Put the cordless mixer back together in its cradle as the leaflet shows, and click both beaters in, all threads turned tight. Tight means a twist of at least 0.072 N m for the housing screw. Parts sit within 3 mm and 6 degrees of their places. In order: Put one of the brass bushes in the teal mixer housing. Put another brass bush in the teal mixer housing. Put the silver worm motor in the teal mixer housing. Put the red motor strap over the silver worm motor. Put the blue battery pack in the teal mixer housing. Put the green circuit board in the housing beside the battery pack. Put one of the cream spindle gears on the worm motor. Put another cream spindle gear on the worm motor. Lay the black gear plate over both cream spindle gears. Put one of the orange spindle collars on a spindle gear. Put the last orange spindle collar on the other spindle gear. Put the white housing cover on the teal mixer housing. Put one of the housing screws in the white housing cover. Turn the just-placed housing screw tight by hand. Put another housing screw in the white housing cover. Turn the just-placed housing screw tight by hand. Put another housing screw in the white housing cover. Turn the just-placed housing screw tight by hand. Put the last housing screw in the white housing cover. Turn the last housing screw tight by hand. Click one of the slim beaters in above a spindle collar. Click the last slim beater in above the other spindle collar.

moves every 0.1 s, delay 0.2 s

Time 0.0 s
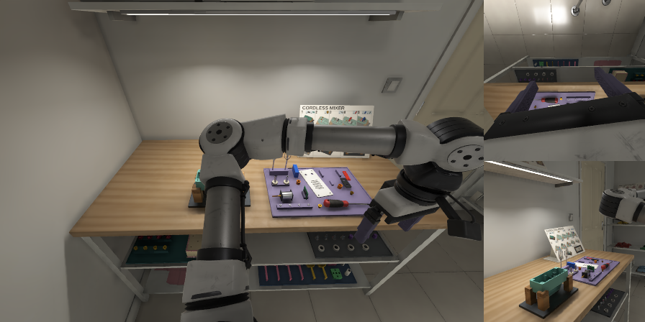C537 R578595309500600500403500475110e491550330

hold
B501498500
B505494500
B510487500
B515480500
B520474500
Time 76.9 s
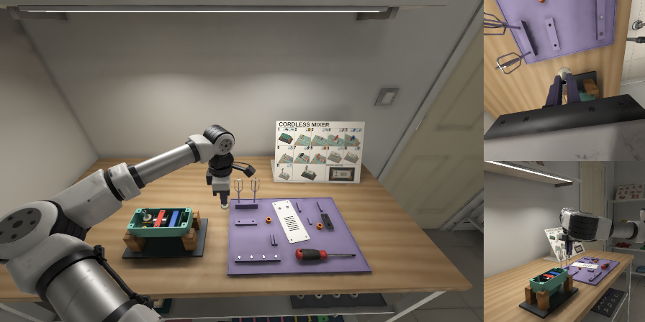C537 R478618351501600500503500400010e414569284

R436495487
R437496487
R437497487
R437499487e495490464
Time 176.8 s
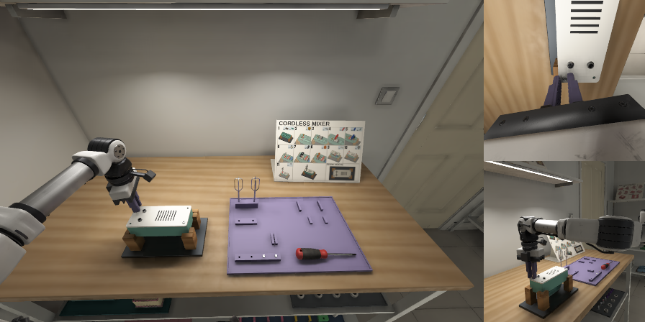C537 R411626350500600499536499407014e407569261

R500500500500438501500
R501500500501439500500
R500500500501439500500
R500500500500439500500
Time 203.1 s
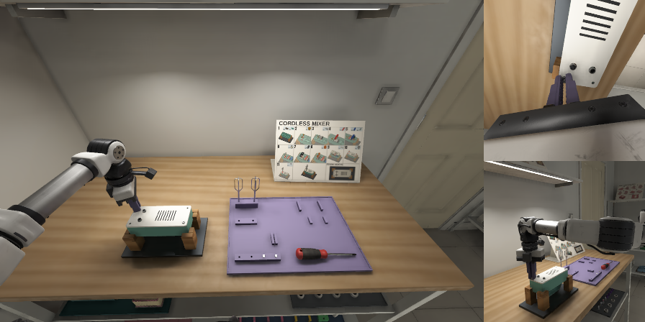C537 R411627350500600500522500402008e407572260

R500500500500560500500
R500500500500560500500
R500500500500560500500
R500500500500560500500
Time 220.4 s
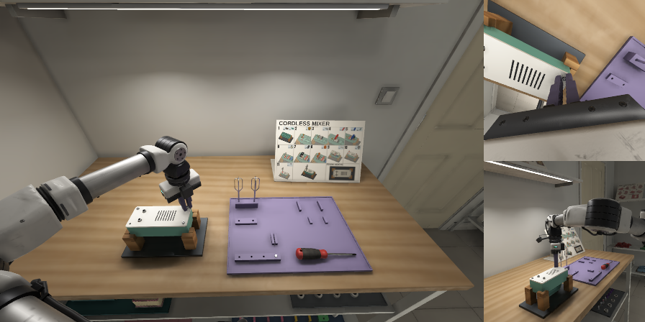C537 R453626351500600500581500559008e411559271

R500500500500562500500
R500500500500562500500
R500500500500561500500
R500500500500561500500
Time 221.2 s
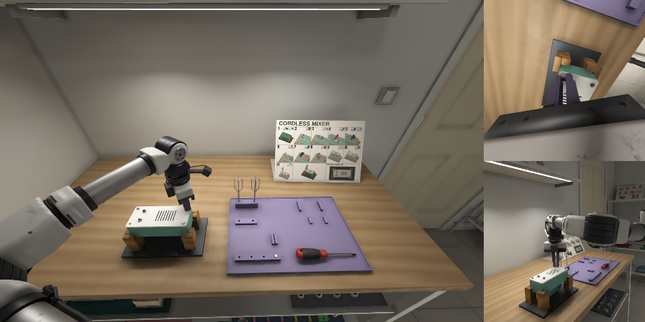C537 R453626351500600499540499408008e410568272

R500500500500561500500
R500500500500561500500
R500500500500561500500e499512501
R500500500500562500500
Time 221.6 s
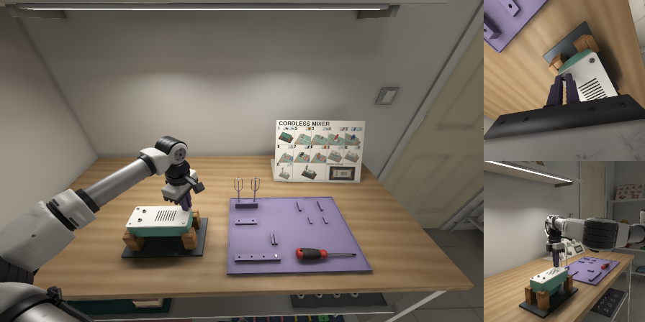C537 R453626351500600499443500418008e410572272

R500500500500562500500
R500500500500561499500
R500500500500557499500
R500500500500537500500
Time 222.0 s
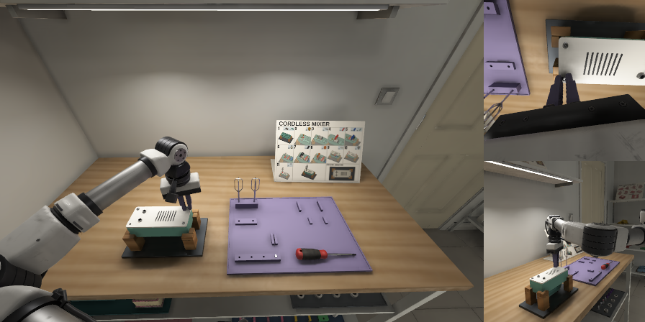C537 R453627351500600499402500482008e409575272

hold
hold
hold
R500500500500500500510
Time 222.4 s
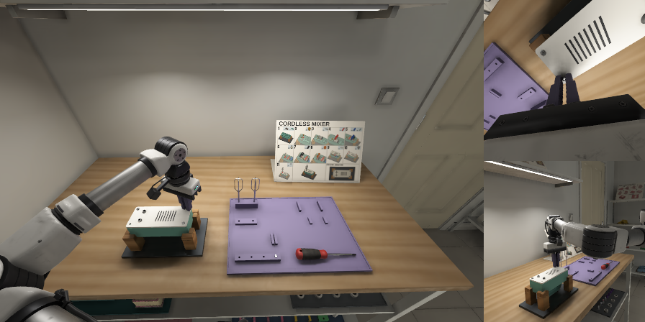C537 R453627351501600499407501536008e409577273

R500500500500500500506
hold
hold
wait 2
R500500500500487500500
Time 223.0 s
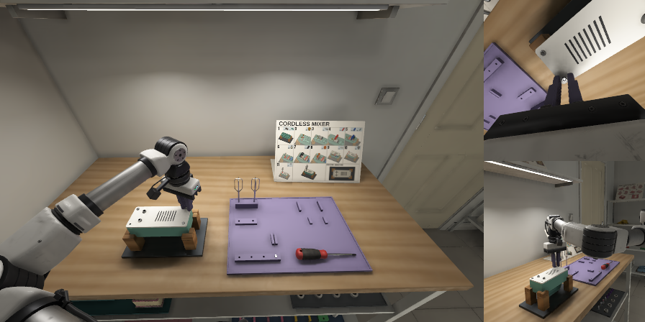C537 R453627351501600499407501536014e409577273

R500500500500463500500
R500500500500445500500
R500500500500440500500
R500500500500439500500
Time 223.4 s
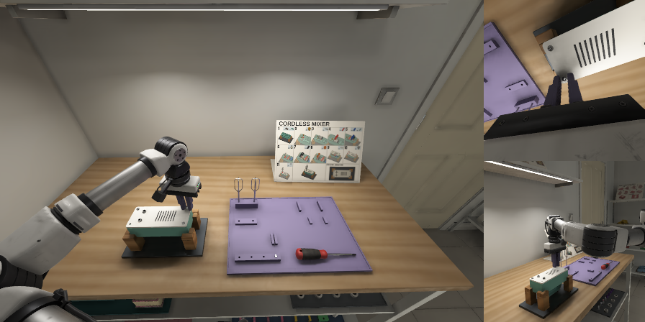C537 R453627351501600499400501491014e409575272

R500500500500438500500
R500499500500438500500e500497499
R500499500500439500500
R500500500500439500500
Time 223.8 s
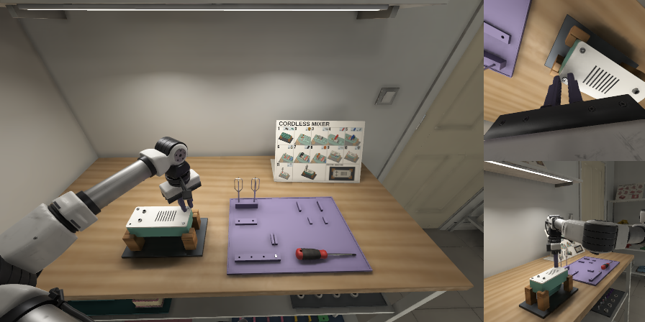C537 R453627351500600500436500423014e409573272

R499500500500439500500
R500500500500438500500
R500500500500438500500
R500500500500439499500
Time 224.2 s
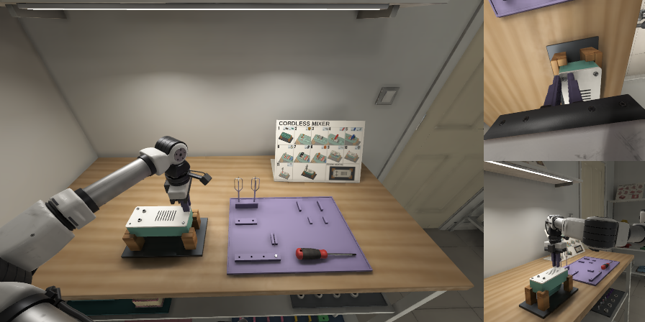C537 R453626351500600500531500405014e410569272

R500500500500439499500
R500500499500439500500
R500500500500439500500
R500500500500438500500
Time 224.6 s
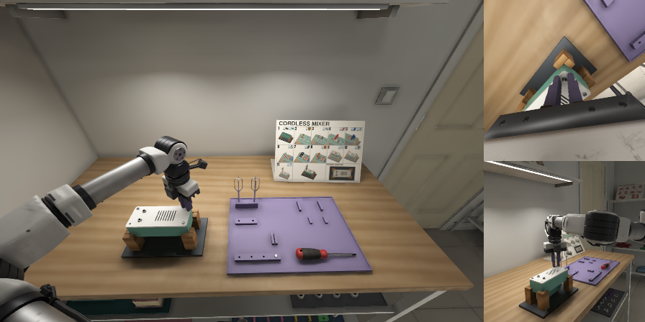C537 R453626351501600500594499465014e410565271

R500500500500438500500
R500500500500439500500e502491500
R500499500500439500500
R500500500500439500500
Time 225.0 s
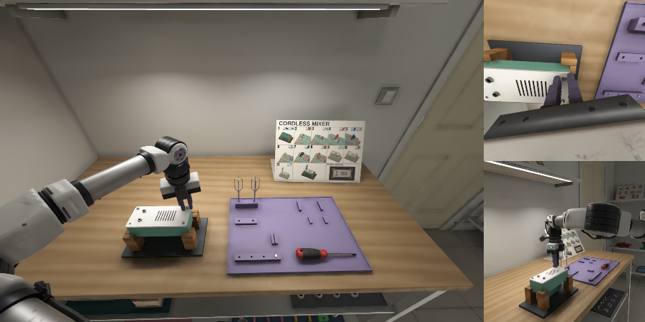C537 R453626351501600500586500551014e411560271

R500500500500439500500
R500500500500439500500
R500500500500438500500
R500500500500438500500
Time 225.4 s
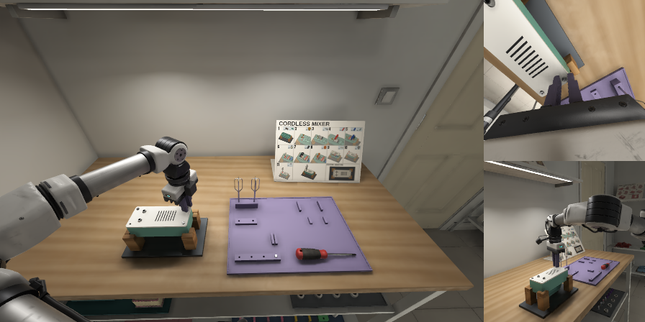C537 R453626351500600500514500599014e413555271

R500500500500439500500e505486500
R500499500500452500500
R500499500500476500500
hold
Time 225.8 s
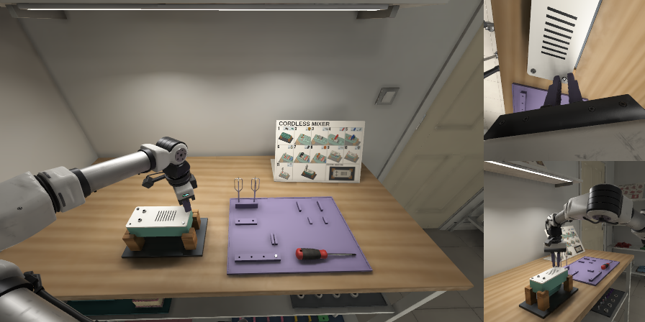C537 R452626351500600500436500577014e415549271

hold
R500500500500500500486
R500501500
hold
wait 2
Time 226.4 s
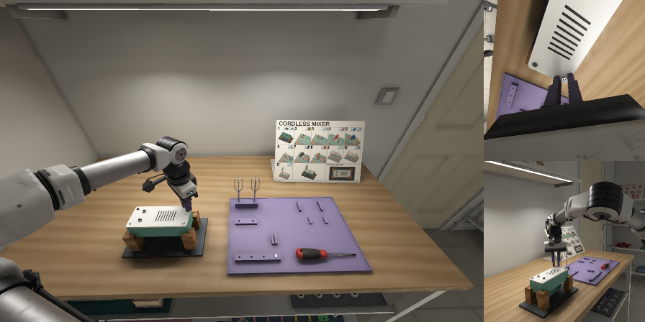C537 R452626351500600500432500573014e415548271

hold
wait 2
R500500501500504500500
R500500501500525500500
R500500500500548500500
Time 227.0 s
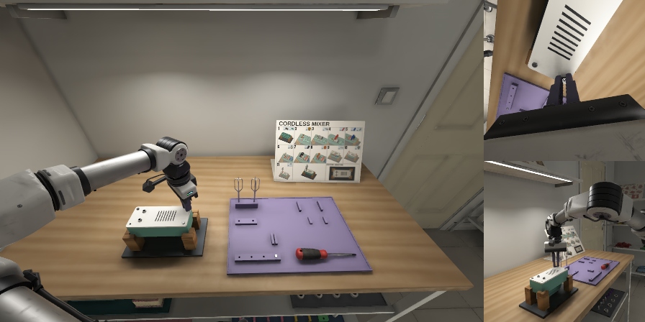C537 R452627351500600500432500573008e415548271

R500500500500559500500
R500500500500561500500
R500500500500561500500
R500500500500561500500e495518500
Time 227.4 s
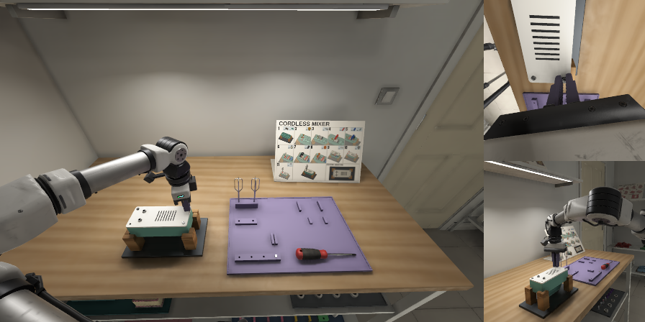C537 R453627351500600500493500600008e413554271

R500500500500561500500
R500500500500561500500
R500500500500561500500
R500500500500562500500
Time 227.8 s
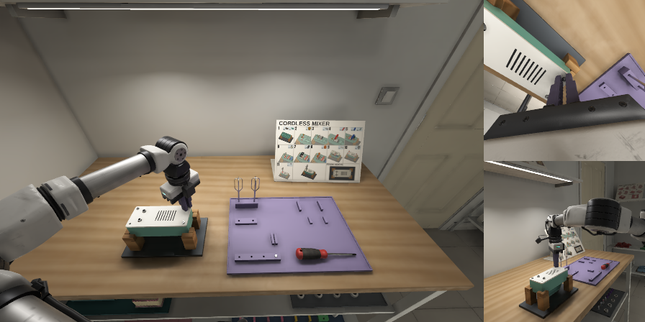C537 R453626351500600500574500568008e411560271

R500500500500562500500
R500500500500561500500
R500500500500561500500
R500500500500561500500
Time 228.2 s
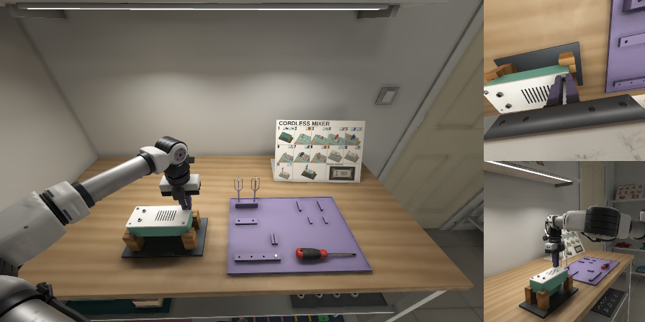C537 R453626351500600500600500495008e411564271

R500500500500562500500
R500500500500562500500
R500500500500561500500
R500500500500561500500
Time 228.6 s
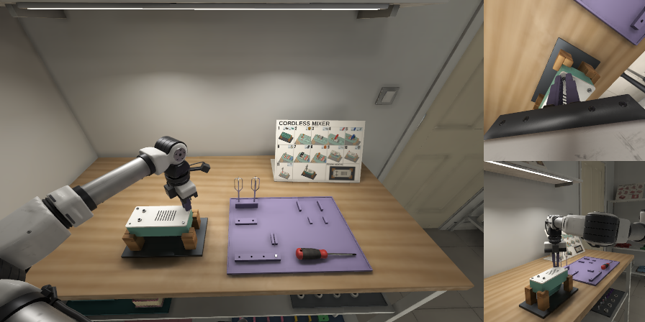C537 R453626351501600500559499419008e410568271

R500500500500561500500
R500500500500562500500
R500500500500562500500
R500500500501561500500
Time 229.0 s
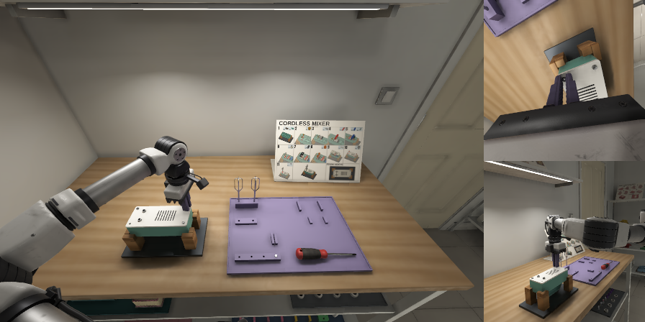C537 R453626351501600499463500407008e410572272

R500500500501561500500e499511500
R500500500500561500500
R500500500500562500500
R500500500500558500500
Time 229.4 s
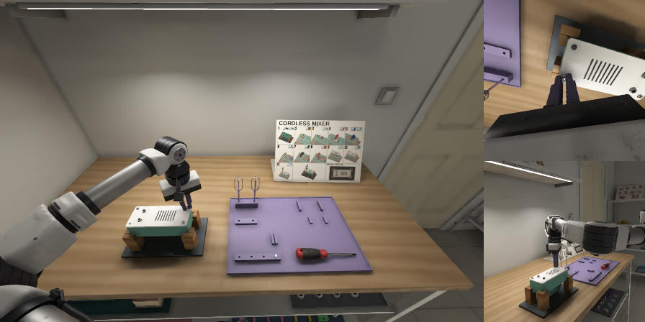C537 R453626351501600500408500460008e409574272

R500500500500536500500
R500500500500514500500
hold
hold
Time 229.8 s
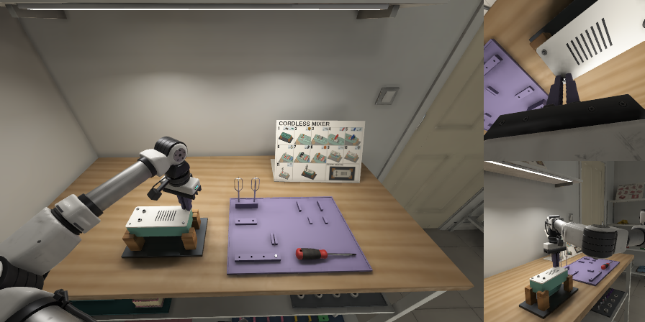C537 R453627351501600499406501534008e409577272

R501500500500499500510
R501500500500499500506
R500500500500500500500
R500500500
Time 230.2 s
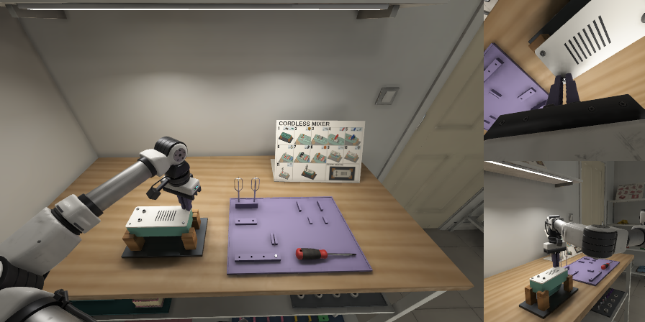C537 R453627351501600499407501536008e409577273

hold
hold
R500500500500496500500
R500500500500475500500
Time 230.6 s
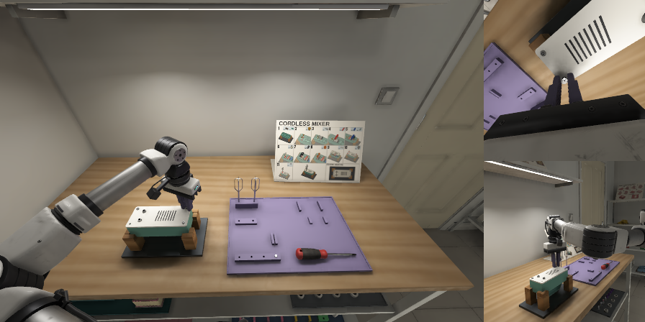C537 R453627351501600499407501536014e409577273

R500500500500453500500
R500500500500441500500
R500500500500439500500
R500500500500438500500
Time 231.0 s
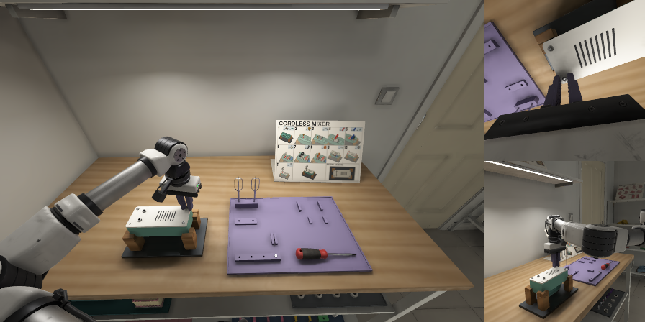C537 R453627351501600500400501502014e409576272

R500500500500438500500e500496499
R499499500500439500500
R500499500500439499500
R500500500500439499500
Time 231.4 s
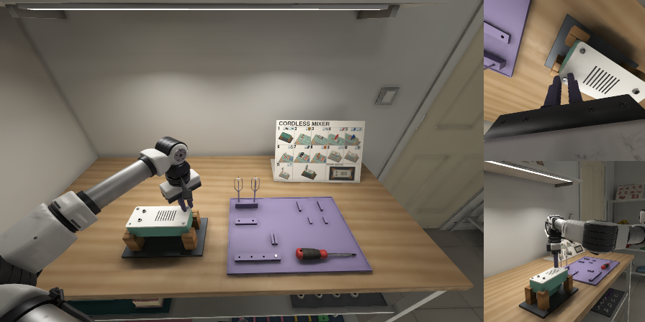C537 R453627351500600500445500416014e409572272

R500501500500438500500
R499500500500438500500
R500499500500439500500
R500500500500439500500e501494500
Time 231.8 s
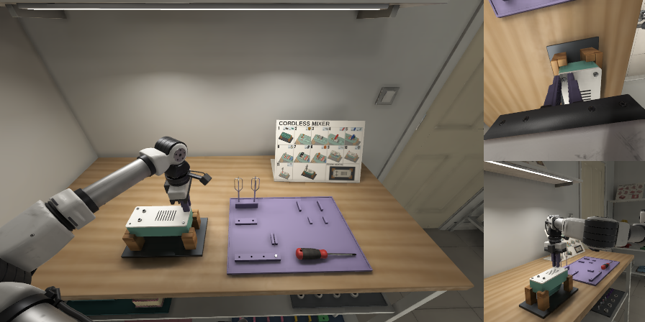C537 R453627351500600500520500402014e410570272

R500500500500439500500
R500500500500439499500
R500500500500438499500
R500500500500438500500
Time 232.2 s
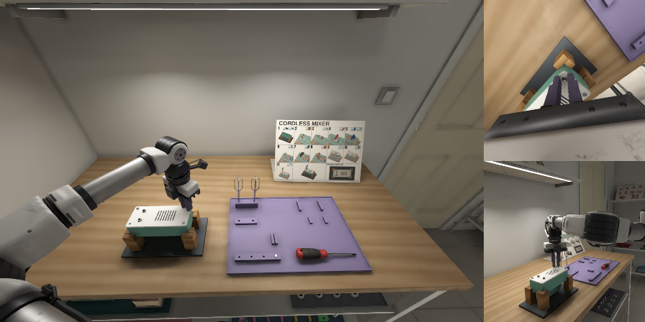C537 R453626351500600500589500454014e410566271

R500500500500439500500
R500500500500439500500
R500500500500439500500
R500500500500439500500e503489500
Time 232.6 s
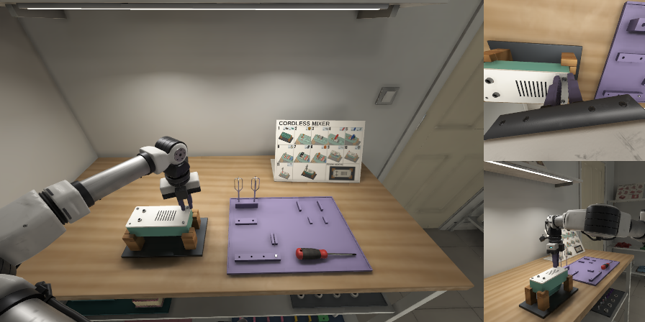C537 R453626351501600500586499551014e411560271

R500500500500438500500
R500500500500438500500
R500500500500439500500
R500499500500439499500
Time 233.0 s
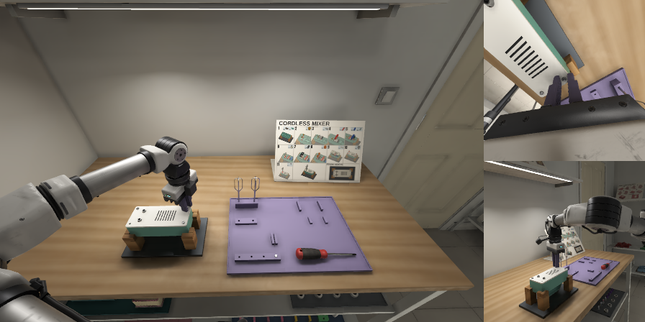C537 R452626351500600500513500599014e413554271

R500499500500443499500
R500500500500463500500e503493501
hold
hold
